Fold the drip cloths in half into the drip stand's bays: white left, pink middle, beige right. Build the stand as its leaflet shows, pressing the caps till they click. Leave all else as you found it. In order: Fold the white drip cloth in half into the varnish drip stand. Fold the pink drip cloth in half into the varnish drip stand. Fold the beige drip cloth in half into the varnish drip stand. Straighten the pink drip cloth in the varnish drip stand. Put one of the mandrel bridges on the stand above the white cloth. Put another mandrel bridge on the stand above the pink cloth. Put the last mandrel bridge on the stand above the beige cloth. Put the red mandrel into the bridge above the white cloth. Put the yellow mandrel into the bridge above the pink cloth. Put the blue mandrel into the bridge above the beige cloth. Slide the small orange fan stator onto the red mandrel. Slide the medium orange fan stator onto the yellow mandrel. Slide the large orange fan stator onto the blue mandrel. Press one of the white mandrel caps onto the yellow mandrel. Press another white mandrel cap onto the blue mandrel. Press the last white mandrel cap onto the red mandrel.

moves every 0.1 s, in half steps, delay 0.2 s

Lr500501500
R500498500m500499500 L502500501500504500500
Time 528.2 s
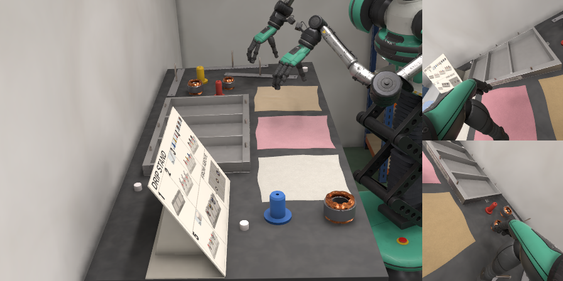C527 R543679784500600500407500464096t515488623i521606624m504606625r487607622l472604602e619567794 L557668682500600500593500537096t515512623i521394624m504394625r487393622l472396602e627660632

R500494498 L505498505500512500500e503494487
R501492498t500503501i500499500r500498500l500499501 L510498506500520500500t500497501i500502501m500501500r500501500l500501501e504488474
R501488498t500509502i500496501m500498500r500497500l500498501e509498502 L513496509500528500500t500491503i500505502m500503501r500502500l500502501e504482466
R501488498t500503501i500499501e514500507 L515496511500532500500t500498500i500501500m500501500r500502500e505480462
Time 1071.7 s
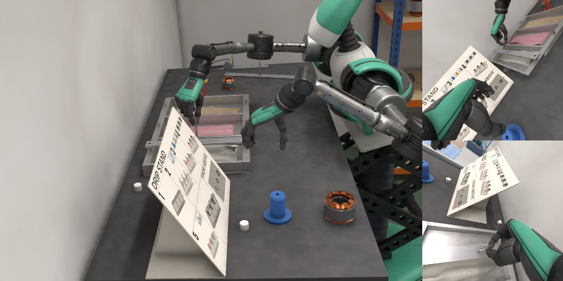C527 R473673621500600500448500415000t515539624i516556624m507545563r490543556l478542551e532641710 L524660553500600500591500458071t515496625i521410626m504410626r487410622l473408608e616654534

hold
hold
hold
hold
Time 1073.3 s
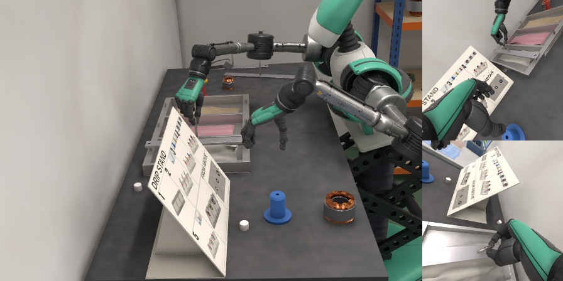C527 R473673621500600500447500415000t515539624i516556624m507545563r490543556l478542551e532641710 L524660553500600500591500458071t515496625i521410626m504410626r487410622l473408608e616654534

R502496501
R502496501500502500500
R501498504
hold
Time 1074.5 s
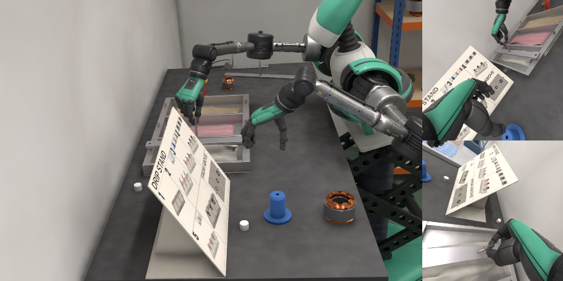C527 R473673622500600500445500416000t515539624i516556624m507545563r490543556l478542551e532641711 L524660553500600500591500458071t515496625i521410626m504410626r487410622l473408608e616654534

hold
hold
Rt503517494i503484494
hold
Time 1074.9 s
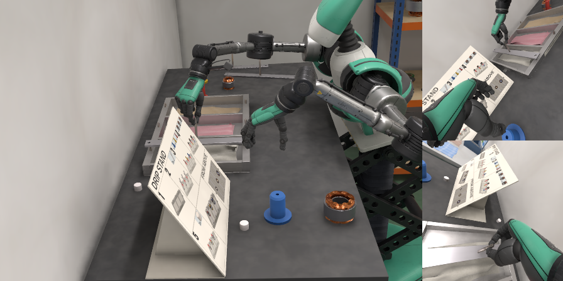C527 R473673622500600500445500416000t515539624i516556624m507545563r490543556l478542551e532641711 L524660553500600500591500458071t515496625i521410626m504410626r487410622l473408608e616654534

hold
hold
hold
hold
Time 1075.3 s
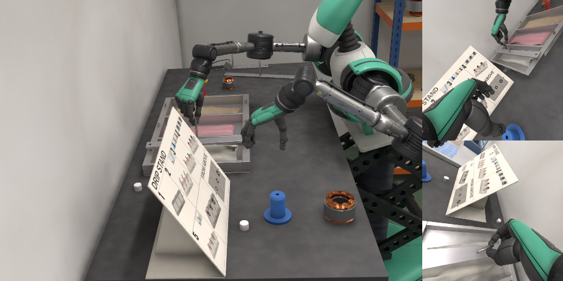C527 R473673622500600500445500416000t516539624i517556625m507545563r490543556l478542551e532641711 L524660553500600500591500458071t515496625i521410626m504410626r487410622l473408608e616654534

hold
hold
hold
hold
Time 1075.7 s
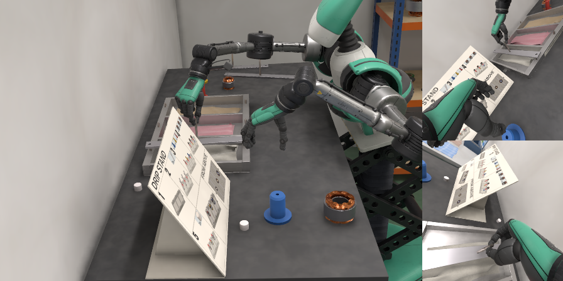C527 R473673622500600500445500416000t516539624i517556625m507545563r490543556l478542551e532641711 L524660553500600500591500458071t515496625i521410626m504410626r487410622l473408608e616654534

hold
hold
hold
hold
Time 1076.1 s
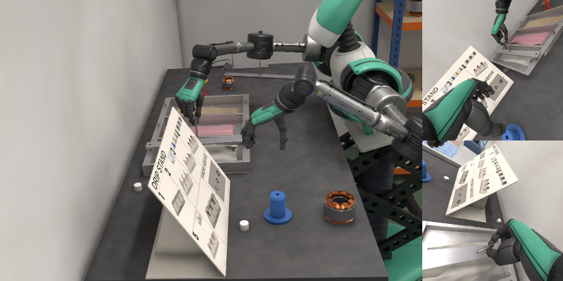C527 R473673622500600500445500416000t516539624i517556625m507545563r490543556l478542551e532641711 L524660553500600500591500458071t515496625i521410626m504410626r487410622l473408608e616654534

hold
hold
hold
hold
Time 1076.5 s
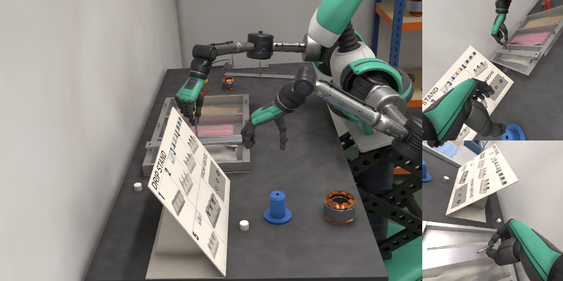C527 R473673622500600500445500416000t516539624i517556625m507545563r490543556l478542551e532641711 L524660553500600500591500458071t515496625i521410626m504410626r487410622l473408608e616654534

hold
hold
R502498500500502500500
hold
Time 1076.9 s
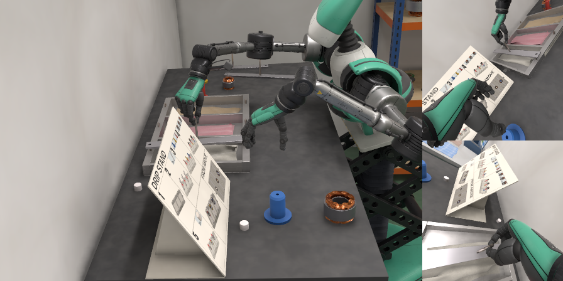C527 R473673622500600500445500416000t516539624i517556625m507545563r490543556l478542551e532641711 L524660553500600500591500458071t515496625i521410626m504410626r487410622l473408608e616654534

R500496502500502500500
R500496502500502500500
R500496500500504500500
hold
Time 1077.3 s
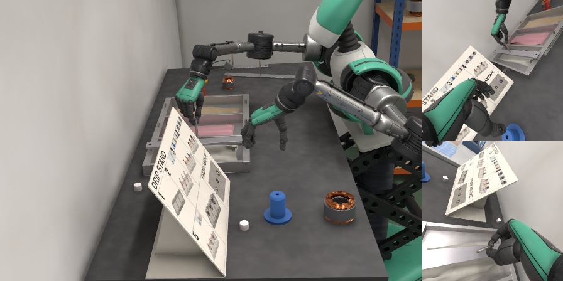C527 R473673622500600500444501417000t516539624i517556625m507545563r490543556l478542551e532641711 L524660553500600500591500458071t515496625i521410626m504410626r487410622l473408608e616654534

hold
R502498501500502500500
hold
R500496500498502500500
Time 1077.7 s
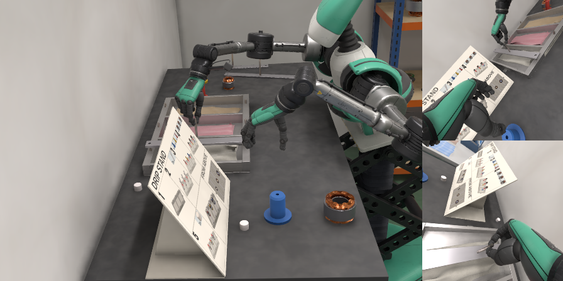C527 R473673622500600500442501418000t516539624i517556625m507545563r490543556l478542551e532641711 L524660553500600500591500458071t515496625i521410626m504410626r487410622l473408608e616654534

R500496500498504500500
hold
Rt504516493
hold
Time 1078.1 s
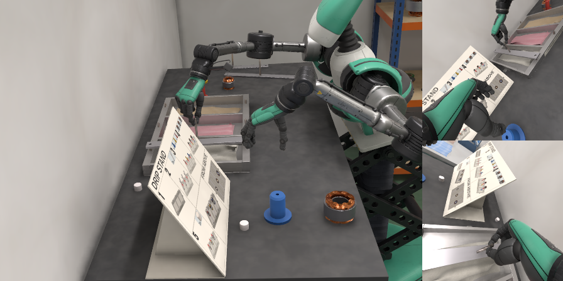C527 R472673622500600500441500419000t516539624i517556625m507545563r490543556l478542551e532641711 L524660553500600500591500458071t515496625i521410626m504410626r487410622l473408608e616654534

hold
R500500500
R500502500
R502506500
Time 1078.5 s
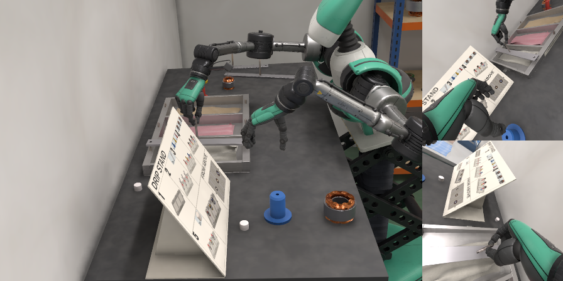C527 R472673622500600500441500420000t517539624i517556625m507545563r490543556l478542551e532641712 L524660553500600500591500458071t515496625i521410626m504410626r487410622l473408608e616654534

R502506501
R500508502
R500496500
hold
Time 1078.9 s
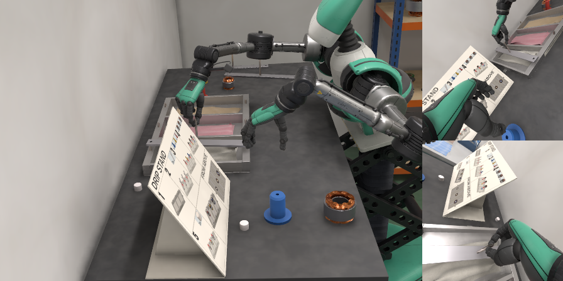C527 R472674622500600499441500420000t517539623i517556625m507545563r490543556l478542551e532641712 L524660553500600500591500458071t515496625i521410626m504410626r487410622l473408608e616654534

Rt501516494
hold
hold
hold
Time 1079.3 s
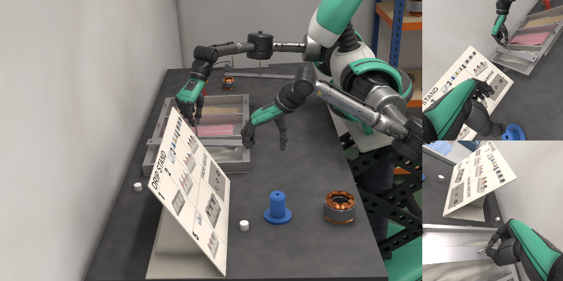C527 R472674622500600500441500420000t517539624i517556625m507545563r490543556l478542551e532642711 L524660553500600500591500458071t515496625i521410626m504410626r487410622l473408608e616654534

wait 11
R502494501
hold
R500494500
R500494500
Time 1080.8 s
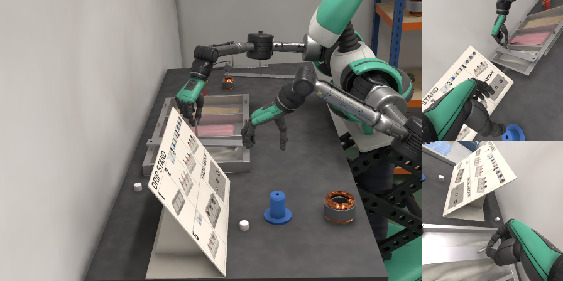C527 R472674622500600500441500420000t517539624i517556625m507545563r490543556l478542551e532641712 L524660553500600500591500458071t515496625i521410626m504410626r487410622l473408608e616654534

hold
R502496500500498500500
hold
R502498500500498500500
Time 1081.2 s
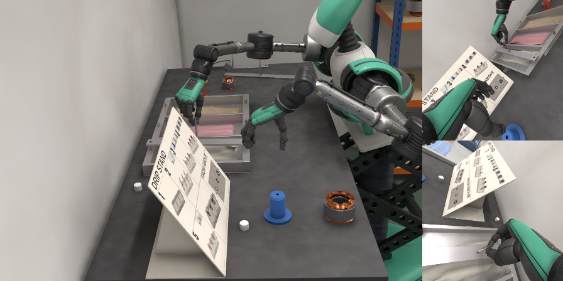C527 R472673622500600500441500419000t517539624i517556625m507545563r490543556l478542551e532641711 L524660553500600500591500458071t515496625i521410626m504410626r487410622l473408608e616654534

R500498500500498500500
R500496502500498500500
R502496501500498500500
hold
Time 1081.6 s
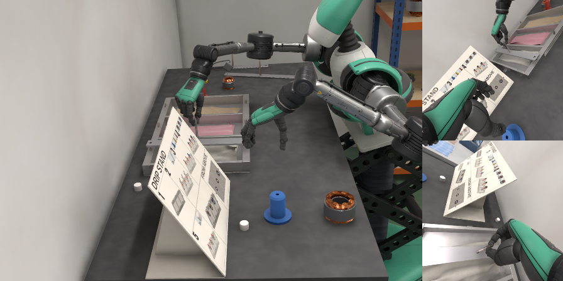C527 R472674622500600500442500419000t517539624i517556625m507545563r490543556l478542551e532641711 L524660553500600500591500458071t515496625i521410626m504410626r487410622l473408608e616654534

R502498500500498500500
R500498500
R500498500500498500500
R500496500500498500500
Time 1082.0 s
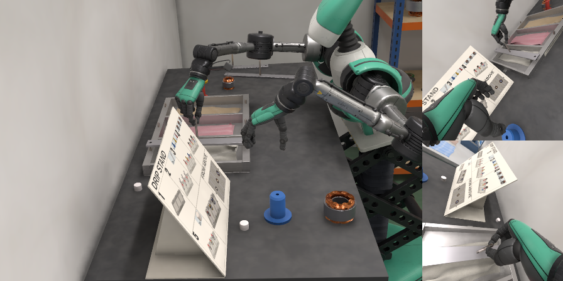C527 R472673622500600500443500418000t517539624i517556625m507545563r490543556l478542551e532642711 L524660553500600500591500458071t515496625i521410626m504410626r487410622l473408608e616654534

R502496500500498500500
hold
R502498501500498500500
R500498502
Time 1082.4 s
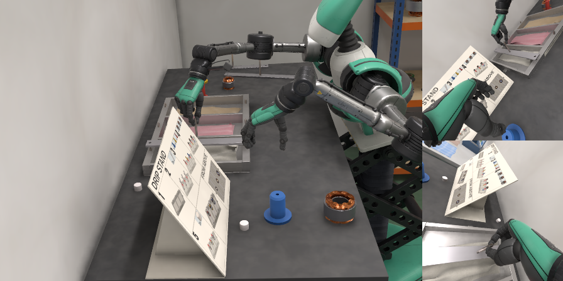C527 R472673622500600500444500417000t517539624i517556625m507545563r490543556l478542551e532642711 L524660553500600500591500458071t515496625i521410626m504410626r487410622l473408608e616654534

R500496500500498500500t500515494i502483493
hold
R500496500500498500500
hold
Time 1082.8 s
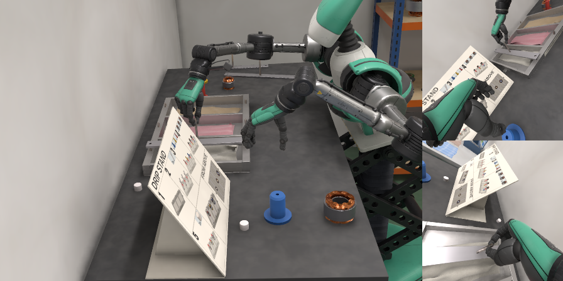C527 R472673622501600500446500416000t516539624i517556625m507545563r490543556l478542551e532642710 L524660553500600500591500458071t515496625i521410626m504410626r487410622l473408608e616654534

R502498501500498500500
hold
R500496500500498500500
R500496500
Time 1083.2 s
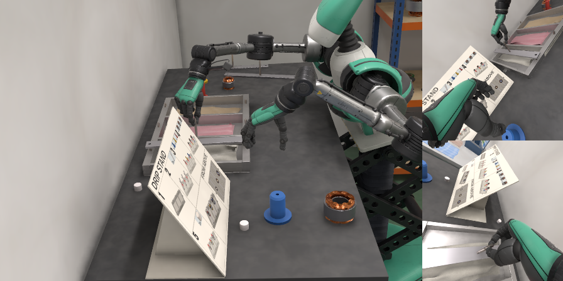C527 R472674622501600500447500415000t516539624i517556625m507545563r490543556l478542551e532642710 L524660553500600500591500458071t515496625i521410626m504410626r487410622l473408608e616654534

R502496500500498500500
hold
hold
hold
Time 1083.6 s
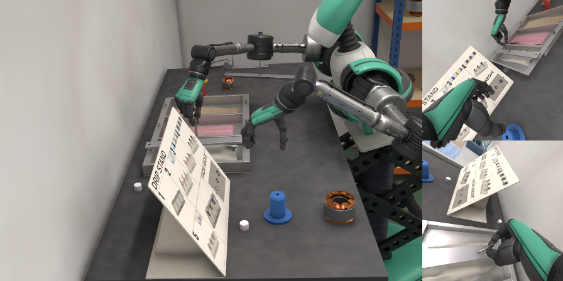C527 R472673622501600500448500415000t516539624i517556625m507545563r490543556l478542551e532642710 L524660553500600500591500458071t515496625i521410626m504410626r487410622l473408608e616654534

hold
hold
R500498502
hold
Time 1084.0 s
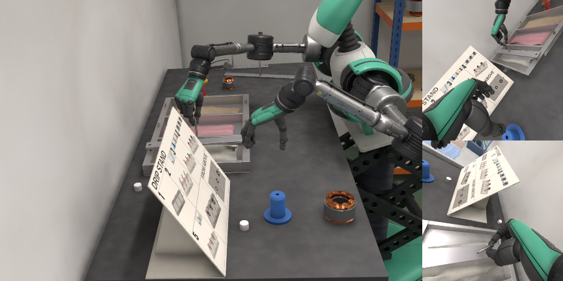C527 R472673622501600500448500415000t516539624i517556625m507545563r490543556l478542551e532642710 L524660553500600500591500458071t515496625i521410626m504410626r487410622l473408608e616654534

hold
hold
hold
hold
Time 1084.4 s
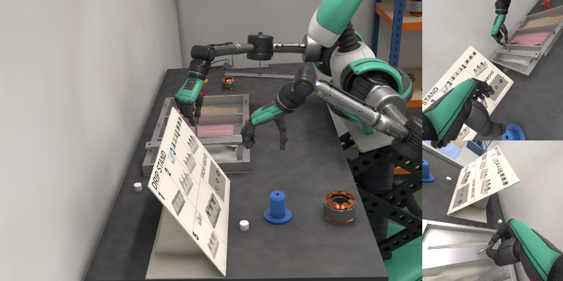C527 R472674622501600500448500415000t516539624i517556625m507545563r490543556l478542551e532642710 L524660553500600500591500458071t515496625i521410626m504410626r487410622l473408608e616654534

hold
hold
hold
hold
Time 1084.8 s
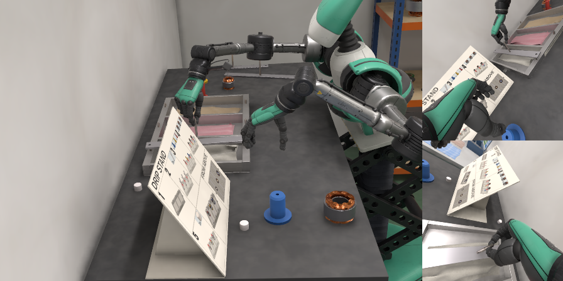C527 R472674622501600500448500415000t516539624i517556625m507545563r490543556l478542551e532642710 L524660553500600500591500458071t515496625i521410626m504410626r487410622l473408608e616654534

hold
R502496500500502500500
hold
hold
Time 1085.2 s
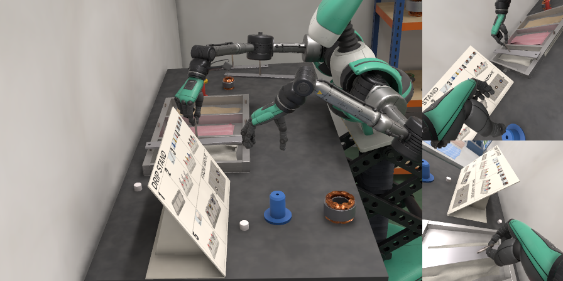C527 R472674622501600500448500415000t516539624i517556625m507545563r490543556l478542551e532642710 L524660553500600500591500458071t515496625i521410626m504410626r487410622l473408608e616654534

R500498500500502500500
hold
hold
hold
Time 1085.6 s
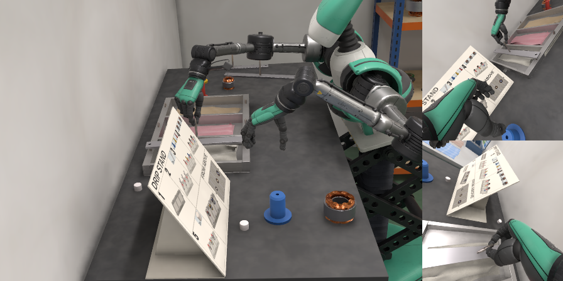C527 R472674622501600500446501416000t516539624i517556625m507545563r490543556l478542551e532642710 L524660553500600500591500458071t515496625i521410626m504410626r487410622l473408608e616654534

R502496501500502502500
hold
hold
hold
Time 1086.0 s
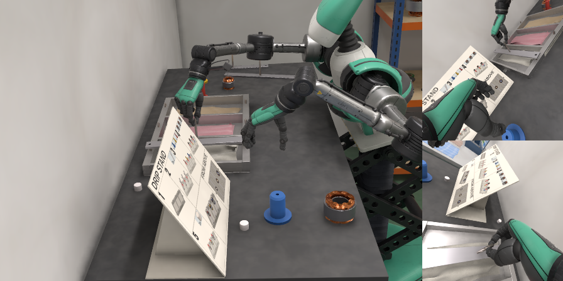C527 R472674622500600500446500416000t516539624i517556625m507545563r490543556l478542551e532642710 L524660553500600500591500458071t515496625i521410626m504410626r487410622l473408608e616654534

R500498500500502500500
hold
hold
hold
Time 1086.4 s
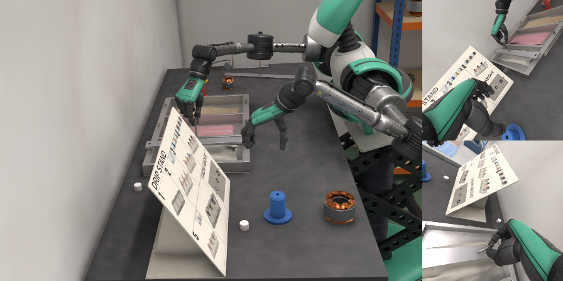C527 R472674622500600500445500416000t516539624i517556625m507545563r490543556l478542551e532642710 L524660553500600500591500458071t515496625i521410626m504410626r487410622l473408608e616654534

R502496500500502500500
hold
hold
hold
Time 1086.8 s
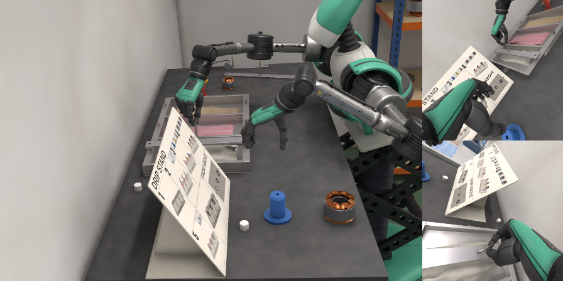C527 R472674622500600501444500417000t516539624i517556625m507545563r490543556l478542551e532642710 L524660553500600500591500458071t515496625i521410626m504410626r487410622l473408608e616654534

hold
hold
hold
hold
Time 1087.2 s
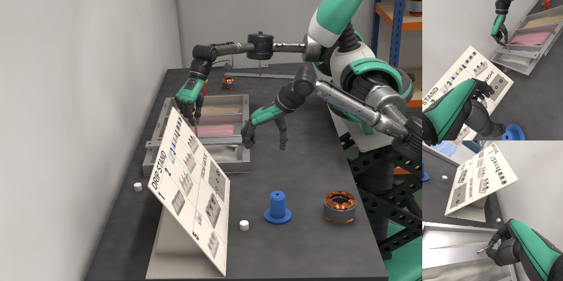C527 R472674622500600501444500417000t516539624i517556625m507545563r490543556l478542551e532642710 L524660553500600500591500458071t515496625i521410626m504410626r487410622l473408608e616654534

hold
hold
hold
hold
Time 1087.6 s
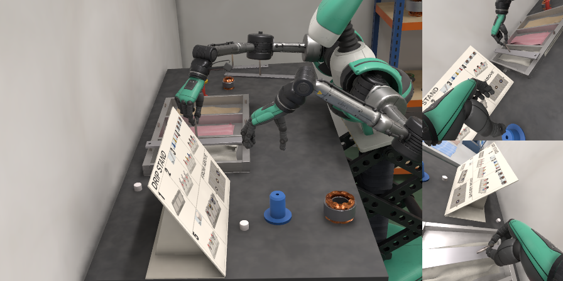C527 R472674622500600501444500417000t516539624i517556625m507545563r490543556l478542551e532642710 L524660553500600500591500458071t515496625i521410626m504410626r487410622l473408608e616654534

hold
hold
hold
hold
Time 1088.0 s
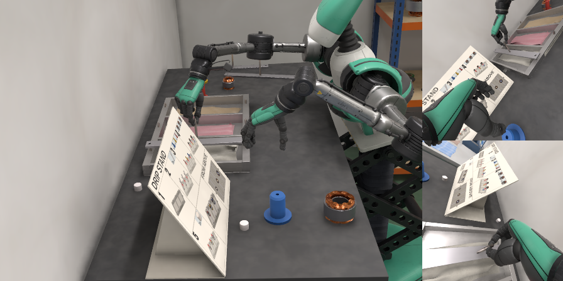C527 R472674622500600501444500417000t516539624i517556625m507545563r490543556l478542551e532642710 L524660553500600500591500458071t515496625i521410626m504410626r487410622l473408608e616654534

hold
hold
R500496500498502500500
hold
hold
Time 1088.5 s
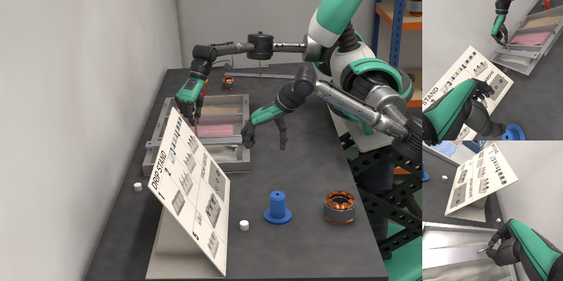C527 R472674622500600501444500417000t516539624i517556625m507545563r490543556l478542551e532642710 L524660553500600500591500458071t515496625i521410626m504410626r487410622l473408608e616654534

R502498500
Rt503515494i503483492
hold
hold
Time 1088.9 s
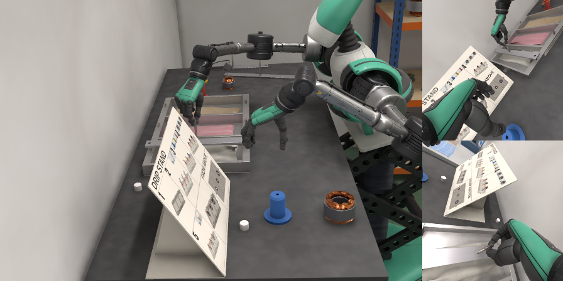C527 R472674622500600500443500418000t516539624i517556625m507545563r490543556l478542551e532642711 L524660553500600500591500458071t515496625i521410626m504410626r487410622l473408608e616654534

hold
hold
hold
hold
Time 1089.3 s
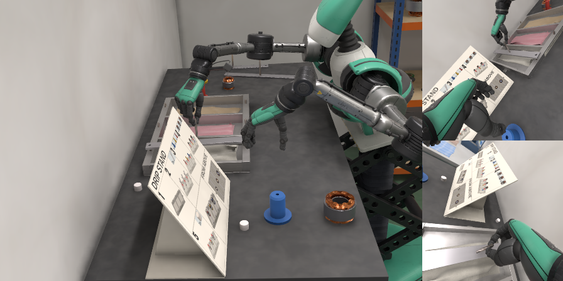C527 R472674622500600500443500418000t517538624i518555624m507545563r490543556l478542551e532642711 L524660553500600500591500458071t515496625i521410626m504410626r487410622l473408608e616654534

hold
hold
hold
hold
